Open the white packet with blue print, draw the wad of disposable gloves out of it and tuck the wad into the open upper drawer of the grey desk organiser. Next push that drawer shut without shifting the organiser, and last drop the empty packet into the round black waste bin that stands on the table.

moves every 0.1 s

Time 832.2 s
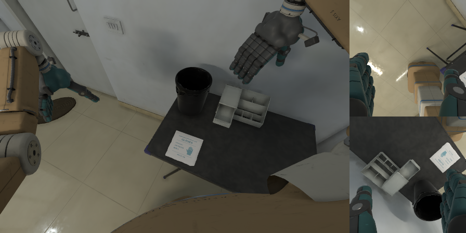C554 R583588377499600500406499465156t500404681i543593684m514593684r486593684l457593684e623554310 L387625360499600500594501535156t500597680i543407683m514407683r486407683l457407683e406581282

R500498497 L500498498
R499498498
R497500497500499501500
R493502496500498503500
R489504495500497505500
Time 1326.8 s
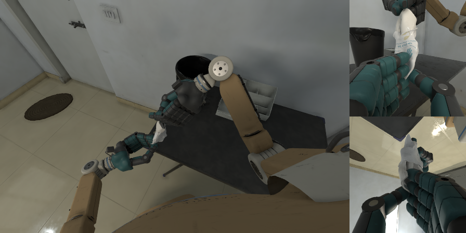C554 R489618339428567481525500403000t500490679i543508684m514508684r486508684l457508684e574614291 L473658328591489541541497409000t500514681i543493683m514493683r486493683l457493683e436621233

R501496494503502501500 L495497510513499506500
R502497493503502501500 L494497513515498506500
R502497493503502501500 L494497512514498506500
R502497494503502502500 L493495512514498507500
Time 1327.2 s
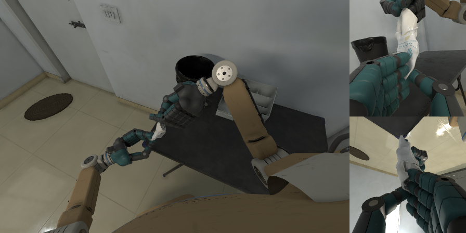C554 R490617337427567486522505403000t500490679i543508684m514508684r486508684l457508684e576616287 L471657333591489541542521412000t500514681i543493683m514493683r486493683l457493683e432619240

R502496494503502502500 L493493512514498507500
R502497493503502501500 L493492512514498507500
R502497493503502501500 L493492511514498507500
R502497493503503501500 L493491511515498507500
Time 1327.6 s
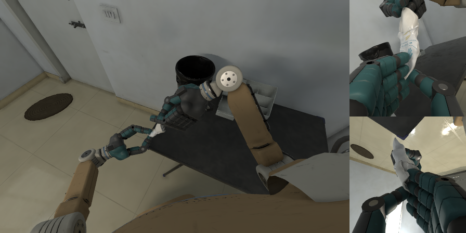C554 R491616335425566492519509402000t500490679i543508684m514508684r486508684l457508684e578616282 L468654339591489541541544420000t500514680i543493683m514493683r486493683l457493683e430617245

R502496494503503501500 L494489510515498506500
R502497493503502501500 L494488510514498506500
R502497493503502501500 L494487509514498507500
R502497493503502501500 L494486509515498507500
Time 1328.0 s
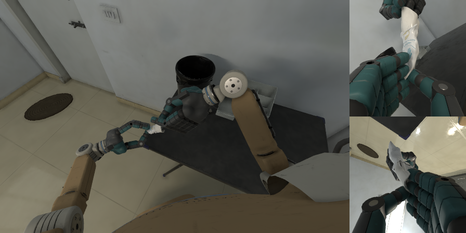C554 R492616333424565498515514402000t500491679i543508684m514508684r486508684l457508684e580617277 L466650344591489541537564433000t500514680i543493683m514493683r486493683l457493683e428616248

R502496493503502501500 L494485508514498506500
R502496494503502501500 L494484507514498506500
R502497494503503501500 L494483507515498507500
R502497493503503501500 L495483506515498507500
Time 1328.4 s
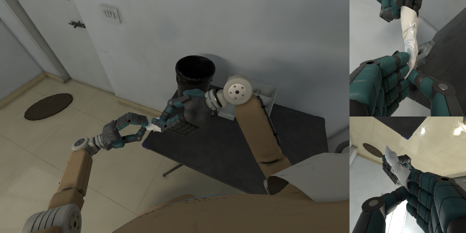C554 R493615330423564503511519402000t500491679i543508684m514508684r486508684l457508684e582618272 L463643348591490541532581450000t500514680i543493683m514493683r486493683l457493683e426615249

R501497493503502501500 L495482505514498506500
R502497493503502501500 L495481504514498506500
R502497493503502501500 L496480503515498506500
R502497494503502501500 L496480502515498506500i500512495
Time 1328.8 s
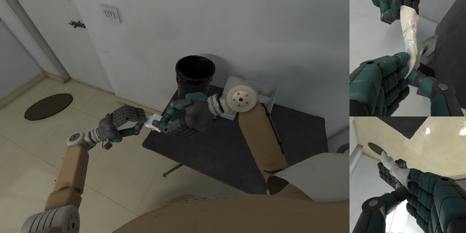C554 R493615328423563509508523403000t500491679i543508684m514508684r486508684l457508684e582619266 L461636350591490541524592470000t500514680i543493683m514493683r486493683l457493683e425615249

R502496494503502501500 L496480501514498506500
R502496494503503501500 L497479500514498506500
R502497493503503500500 L497478499515498506500
R502497493503502500500 L497478498515498506500
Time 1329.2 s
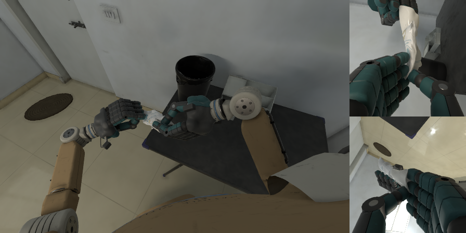C554 R494614327422561514504527404000t500491679i543508684m514508684r486508684l457508684e582620259 L460628351591490541516598488000t500514680i543493683m514493684r486493683l457493683e425616247

R502497494503502501500 L498479498514498505500
R501498496 L499487498508499503500
R501499498501501500500 L499494499r500512495l500512495
R500498499
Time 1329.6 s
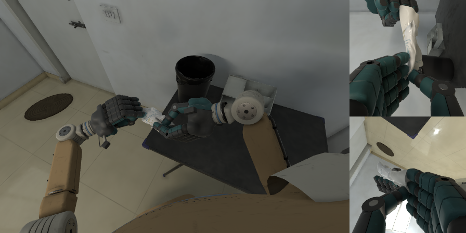C554 R495614326422561517502530405000t500491679i543508684m514508684r486508684l457508684e581620255 L460623351591490541511599501000t500514680i543493684m514493684r486493684l457493684e424616246

hold
hold
hold
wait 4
L498499500501500500500
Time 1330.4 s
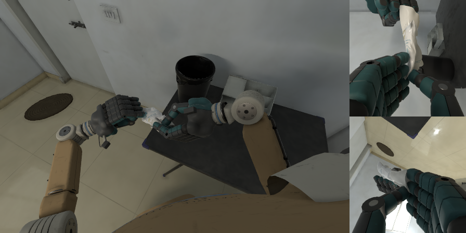C554 R495613325422561517502530405000t500491679i543508684m514508684r486508684l457508684e581620255 L460623351591490541511599501000t500514680i543493684m514493684r486493684l457493684e424616246

L496499502
L495498503
L495498503
L495498503
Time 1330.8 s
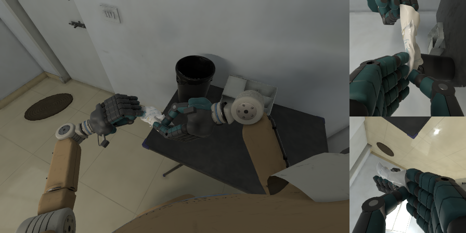C554 R495613326422561517502530405000t500491679i543508684m514508684r486508684l457508684e580620255 L458623352591489541511599502000t500514680i543493684m514493684r486493684l457493684e423615247

L495499503
L495499503
L495499503
L495498502
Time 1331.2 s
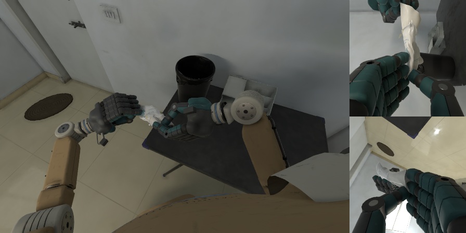C554 R494613326422560518502530405000t500491679i543508684m514508684r486508684l457508684e580620255 L457623353591489540512599501000t500514680i543493684m514492684r486493684l457493684e422614249

hold
L497499500
hold
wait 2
L496499502
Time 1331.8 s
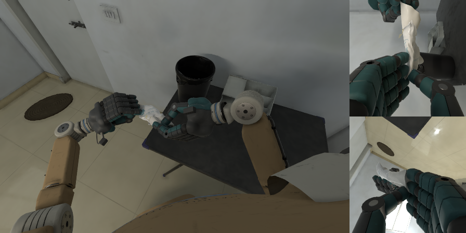C554 R494613326422560518502531405000t500491679i543508684m514508684r486508684l457508684e580620255 L457623354591489540512599501000t500514680i543493684m514492684r486493684l457493684e421614250

L494499503
L493499504
L492499504
L492499505
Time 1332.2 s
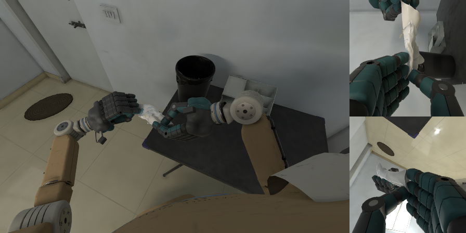C554 R494613326422560518502531405000t500491679i543508684m514508684r486508684l457508684e580620255 L455623355591489540512599501000t500513680i543492684m514492684r486492684l457492684e420613251

L492499505
L493499504
hold
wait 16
L495500501
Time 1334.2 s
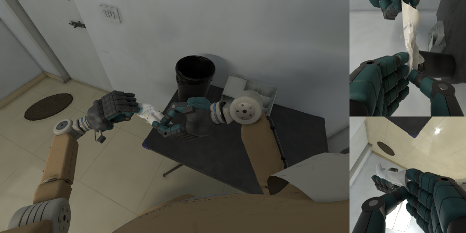C554 R494613326422560518502531405000t500490679i543508684m514508684r486508684l457508684e579621255 L454623356591489540512599501000t500513680i543492684m514492684r486492684l457492684e420612253

L498500498
L502499495
L504499493
L505499492
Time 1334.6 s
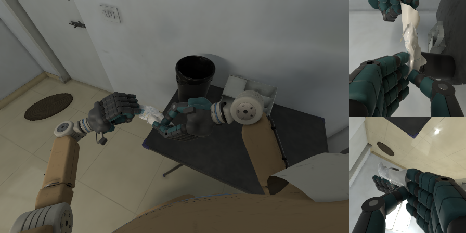C554 R494613326422560518502531405000t500490679i543508684m514508684r486508684l457508684e580620255 L456623354591489541511599501000t500513680i543492684m514492684r486492684l457492684e421613250

L506499492
L506499492
L504499494
L501499497
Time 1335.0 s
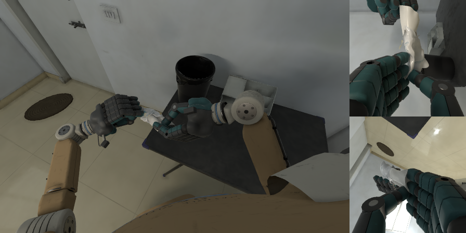C554 R495613325422560517502530405000t500490679i543508684m514508684r486508684l457508684e581620255 L458623351591489541511599501000t500513680i543492684m514492684r486492684l457492684e423615247

hold
hold
hold
hold
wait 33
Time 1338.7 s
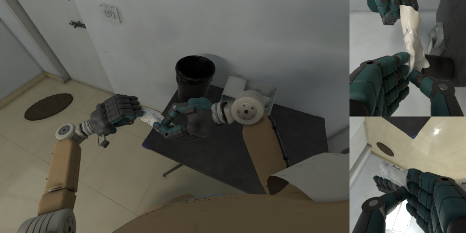C554 R495613325422561517502530405000t500490679i543508684m514508684r486508684l457508684e581620255 L458623351591489541511599501000t500513680i543492684m514492684r486492684l457492684e423615247

L497499501
L495499504
L493498505
L492498505
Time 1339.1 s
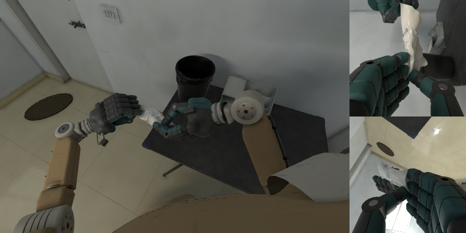C554 R494613326422560517502530405000t500490679i543508684m514508684r486508684l457508684e580620255 L457623353591489540511599501000t500513680i543492684m514492684r486492684l457492684e422614249

L492498505
L492499505
L491499506
L490499506
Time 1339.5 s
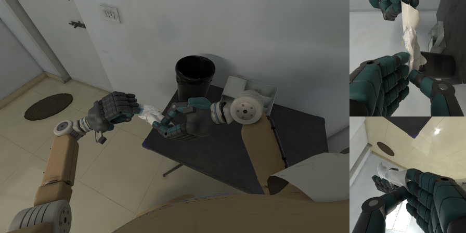C554 R494613326422560518502531405000t500490679i543508684m514508684r486508684l457508684e580620255 L455623355591489540512599502000t500513680i543492684m514492684r486492684l457492684e420612252

L492499505
hold
hold
hold
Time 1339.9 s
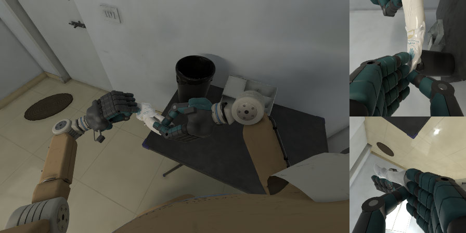C554 R495613325422560517502530405000t500490679i543508684m514508684r486508684l457508684e581620255 L453623357591489541511599501000t500511679i543493684m514493684r486494683l457494683e419611253

hold
R500499499
hold
hold
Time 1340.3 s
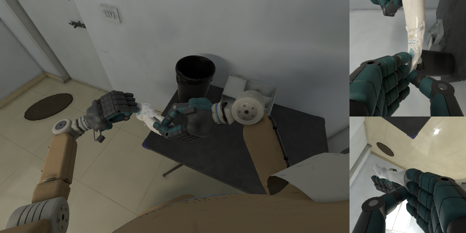C554 R495613325422561517502530405000t500490679i543508684m514508684r486508684l457508684e581620255 L453623357591489541511599501000t500511679i543493684m514493684r486494683l457494683e419611253

L500498498
hold
hold
hold
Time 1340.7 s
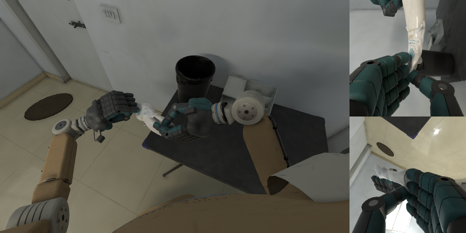C554 R495613325422561517502530405000t500490679i543508684m514508684r486508684l457508684e581620255 L453623356591489541511599501000t500511679i543493684m514493684r486494683l457494683e419612253

L503498496
L506498493
L508498491
L508499491
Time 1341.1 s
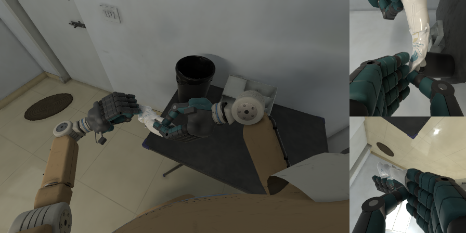C554 R495613325422561517502530405000t500490679i543508684m514508684r486508684l457508684e581620255 L456623354591489541511599501000t500511679i543493684m514493684r486494683l457494683e421613250

L508499492
L507498492
L504498494
hold
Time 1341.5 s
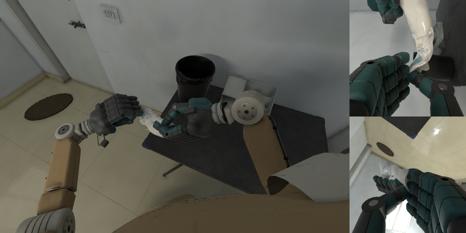C554 R495613325422561517502530405000t500490679i543508684m514508684r486508684l457508684e581620255 L458623352591489541511599501000t500511679i543493684m514493684r486494683l457494683e423615247

L500499499
hold
hold
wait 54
R503499501497499499500 L498498498
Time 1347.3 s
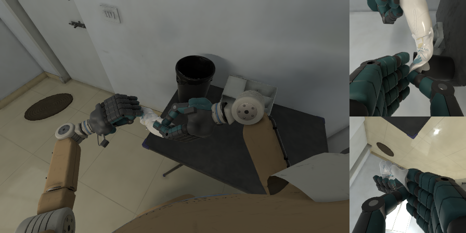C554 R495613325422561517502530405000t500490679i543508684m514508684r486508684l457508684e581620255 L458623352591489541511599501000t500511679i543493684m514493684r486494683l457494683e423615247

R506500503494499499500 L497498498
R507500505493499499500 L496499499
R507501505493498499500 L496499499
R507500505494498498500 L496498498
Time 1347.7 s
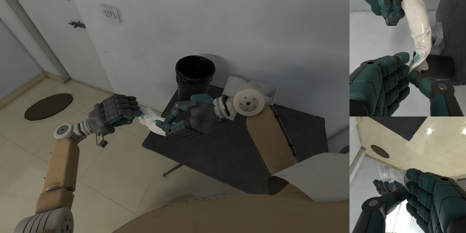C554 R497614327423563510505521402000t500490679i543508684m514508684r486508684l457508684e590616265 L456623352591489541511599501000t500511679i543493684m514493684r486494683l457494683e422615247

R507500505494499498500 L496498498
R507500504493499499500 L496498497
R508500504493499499500 L495498498
R508500505494499498500 L496498498
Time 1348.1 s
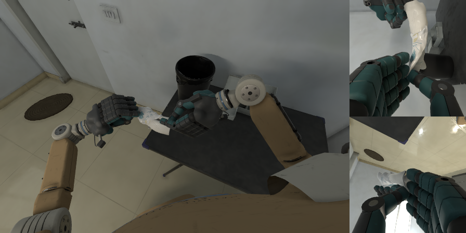C554 R501615330424565502506511401000t500490679i543508684m514508684r486508684l457508684e598611273 L455623351591489541511599501000t500511679i543493684m514493684r486494683l457494683e421614247

R507500505494498498500 L496498498
R507500505493498499500 L496499498
R507500504494499499500 L495499498
R504499502497500499500
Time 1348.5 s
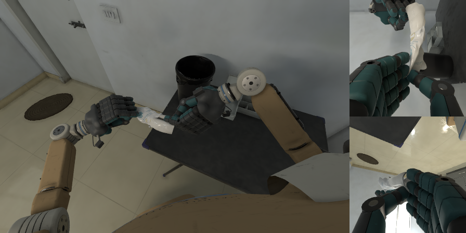C554 R504615332426567494509501400000t500490679i543508684m514508684r486508684l457508684e602607279 L453623351591489541511599501000t500511679i543493684m514493684r486494683l457494683e419614247

R501498499499500499500
hold
hold
hold
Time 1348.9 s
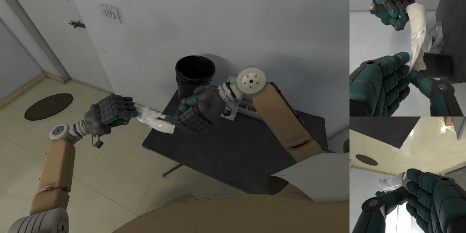C554 R505615333426567493509500400000t500490679i543508684m514508684r486508684l457508684e602606280 L453623351591489541511599501000t500511679i543493684m514493684r486494683l457494683e419614247

hold
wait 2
R505500502500500499500
R511502504
R514502505500500498500
